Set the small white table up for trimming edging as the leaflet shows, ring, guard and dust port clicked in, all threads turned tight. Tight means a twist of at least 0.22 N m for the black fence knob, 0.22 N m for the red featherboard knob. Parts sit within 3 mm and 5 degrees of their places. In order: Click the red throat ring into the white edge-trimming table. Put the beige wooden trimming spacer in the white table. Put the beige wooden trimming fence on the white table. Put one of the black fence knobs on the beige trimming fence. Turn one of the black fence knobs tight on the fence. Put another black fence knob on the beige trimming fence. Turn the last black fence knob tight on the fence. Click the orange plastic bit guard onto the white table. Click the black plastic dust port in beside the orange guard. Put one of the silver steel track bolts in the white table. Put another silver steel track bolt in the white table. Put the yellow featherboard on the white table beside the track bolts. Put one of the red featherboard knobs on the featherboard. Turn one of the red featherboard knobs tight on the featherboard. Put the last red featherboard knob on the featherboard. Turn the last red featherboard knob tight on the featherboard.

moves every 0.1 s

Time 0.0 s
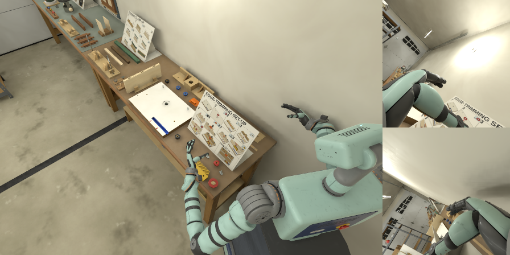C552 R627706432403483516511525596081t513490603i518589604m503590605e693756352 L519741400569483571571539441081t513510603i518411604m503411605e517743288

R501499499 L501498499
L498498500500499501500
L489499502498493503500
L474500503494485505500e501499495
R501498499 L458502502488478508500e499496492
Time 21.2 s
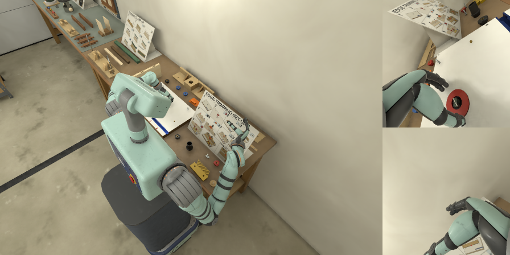C552 R563706415467483593590525537081t513490603i518589604m503590605e526757319 L463783525499600500404499528061t513498604i518424605m504424605e400721478

Lt500487500i500512500m500512500
Lt500488500i500511500m500512500
Lt500490499i499506499m500503499
Lt500501500i500502500m500501500
Lt500499500i500502500m500503500
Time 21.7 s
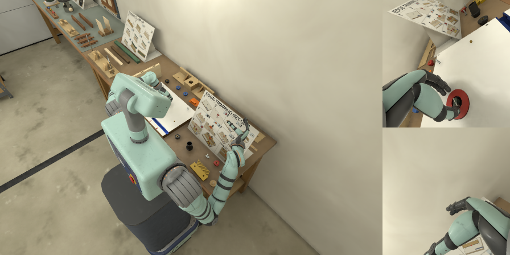C552 R563706415467483593590525537081t513490603i518589604m503590605e526757319 L463783525499600500404499528033t513483604i518438605m504436605e400721478

Lt501488497i500509498m500505499
Lt500499500i500502500m500501500
Lt500493499i500505499m500502500
Lt499505501i500496501m500500501
hold
hold
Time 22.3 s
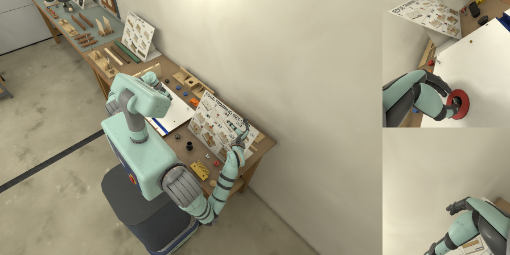C552 R563706415467483593590525537081t513490603i518589604m503590605e526757319 L463783525499600500404499528026t513479604i518441605m504440605e400721478

L500503500t500502501
L500509501
L500509500
L500506499
L499505499
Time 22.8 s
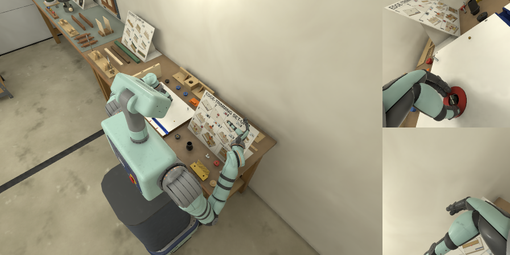C552 R563706415467483593590525537081t513490603i518589604m503590605e526757320 L463786526499600500404499528029t513482605i518440605m504440605e402723478

L499507499
L499509499
L499511499
Lm500498501
Li500498501
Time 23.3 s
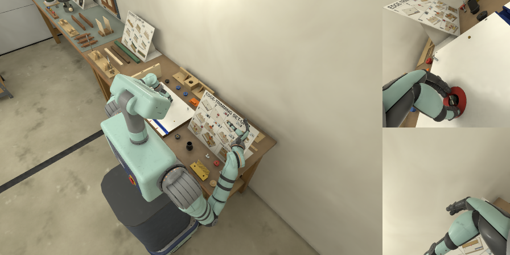C552 R563706414467483593590525537081t513490603i518589604m503590605e526756320 L463787525499600500404499528029t513483605i518441605m504441605e403723478

hold
Li500497501m500497501
Lt500498499
Lt500497499
L498509500t500500499i500493501m500494501
L498502499t500506500i500486501m500486501
L499494499t500514500i501478500m500479500
L500482500t500515500i501476499m500477499
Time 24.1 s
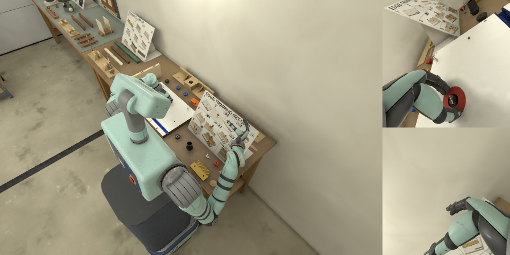C552 R563706415467483593590525537081t513490603i518589604m503590605e526757320 L462786525499600499404499528046t512488604i518429606m503429606e402723478

L500472499t500509500i500489499m500490499
L500472497i500501500m500501500
L500478497i500506501m500506501
L500488498
Li500503500
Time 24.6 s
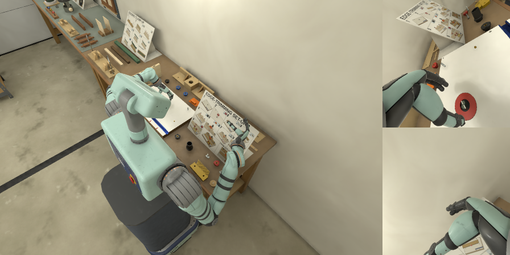C552 R563706415467483593590525537081t513490603i518589604m503590605e526757319 L463775525499600500404499528062t512497604i518423606m503423605e398717479

L500498500m500501500
hold
hold
hold
hold
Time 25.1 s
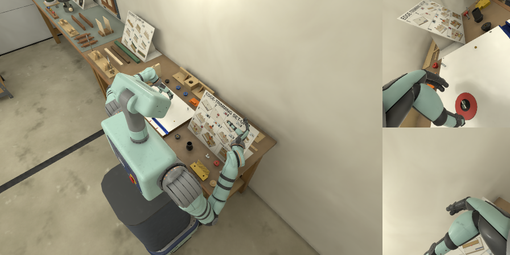C552 R563706415467483593590525537081t513490603i518589604m503590605e526757319 L463775526499600500404499528061t512497604i518424605m504424605e398717479

L500498498
hold
hold
L499492498500498498500
L498485498500496497500
L497481497500494495500
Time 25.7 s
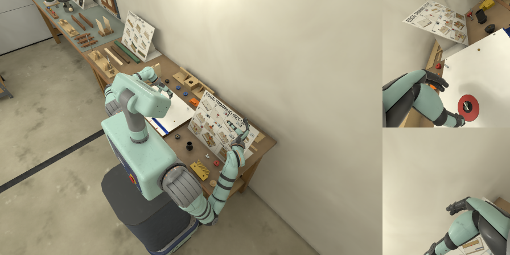C552 R563706415467483593590525537081t513490603i518589604m503590605e526757320 L462771525502600500403502524061t512497604i518424605m504424605e395716478

L497480497499492492500
L496483496498489490500
L495485496498487489500
L495486495498486488500
L496486495498486487500
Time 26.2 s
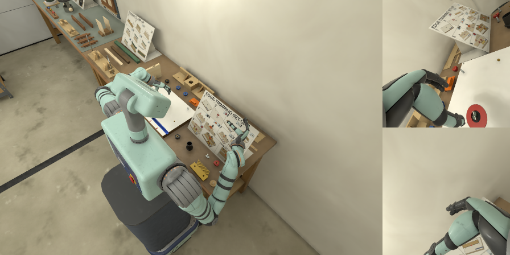C552 R563706415467483593590525537081t513490603i518589604m503590605e526757319 L461763524522598499402522501061t512497604i518424605m504424605e384715472

L496486495499486487500
L495487495499486488500
L495487495498486487500e483506480
L496487495498487487500
L496489495498487487500
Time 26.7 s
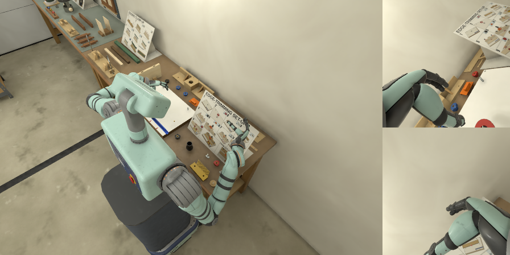C552 R563706415467483593590525537081t513490603i518589604m503590605e526757319 L459756522542591504412542478061t512497604i518424605m504424605e374718462

L496492496498486487500
L496495497499486488500
L497497497499486488500
L498499497499486487500
L498499498498486487500
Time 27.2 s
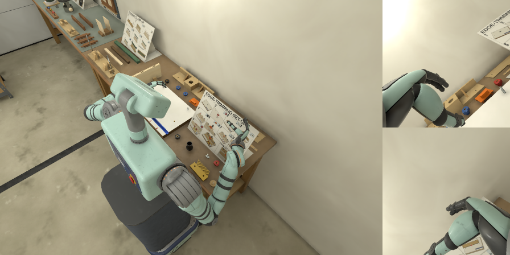C552 R563706415467483593590525537081t513490603i518589604m503590605e526757320 L458754521560579515433559455061t512497604i518424605m504424605e371727449

L497499499498486488500
L497500498499486488500
L498500498499487488500
L498499498499488490500
L498499498499490492500
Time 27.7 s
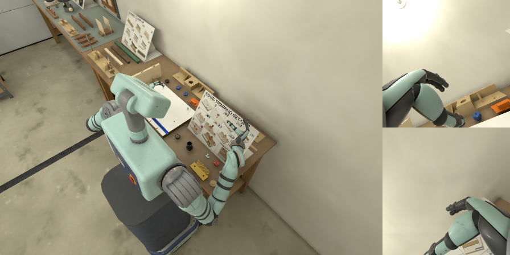C552 R563706415467483593590525537081t513490603i518589604m503590605e526757320 L456754522570564530463569438061t512497604i518424605m504424605e374737437

L499499498499493494500
L500498499500497496500
hold
L500499499500500500500
L500499499
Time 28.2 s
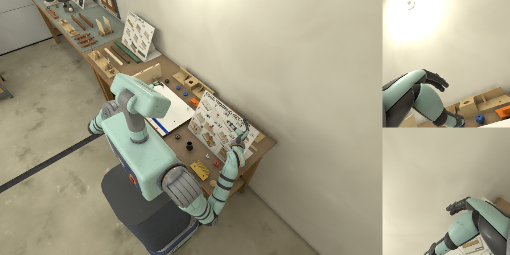C552 R563706415467483593590525537081t513490603i518589604m503590605e526757320 L456754522572561533469571436061t512497604i518424605m504424605e376740434

hold
hold
hold
L501498499
L501498500
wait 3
Rm500499500
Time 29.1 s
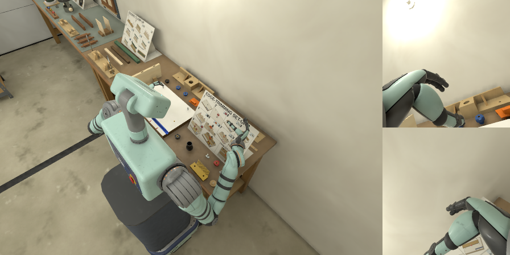C552 R563706415467483593590525537081t513490603i518589604m503590605e526757320 L456754522572561533469571436061t512497604i518424605m504424605e376740434

Ri498500500m500487500
Ri497500500m500460488
Ri496500500m501454471
Ri497500500m502464460
Rm502484469
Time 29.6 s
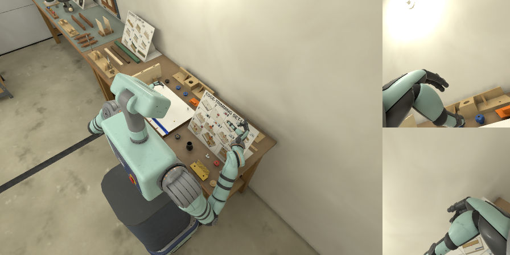C552 R563706415467483593590525537062t513490603i514589604m505539572e526757320 L456754522572561533469571436061t512497604i518424605m504424605e376740434

Ri499500500
hold
Rm500500498
B499499502
B497494507
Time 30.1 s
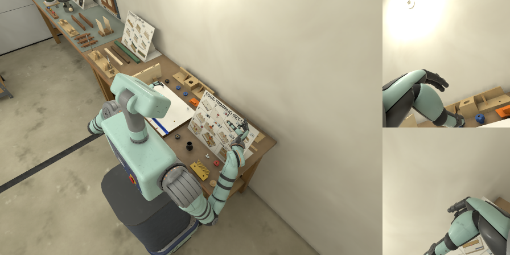C552 R563706416466483593589525537061t513489603i513589604m505537562e526757319 L456754522572561533469570436061t512497604i518424605m504424605e375740434

L500498498 B495488514
B492482522
B489475530
B487469537
B485464544
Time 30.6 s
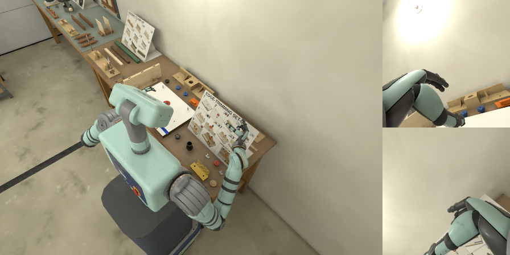C552 R561706413458483589586525545061t513489603i513589604m505537562e533757314 L445754509568561539475570434061t512497604i518424605m504424605e373740414

B483458550
B481453556
B479449561
B478445566
B477441570
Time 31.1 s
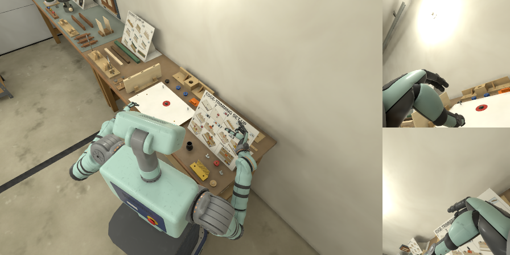C552 R558706408439483578574525563061t513489603i513589604m505537562e553757305 L423754476558561554490571430061t512497604i518424605m504424605e374740367

B476439573
B475436576
B475434578
B475434579
B474433579
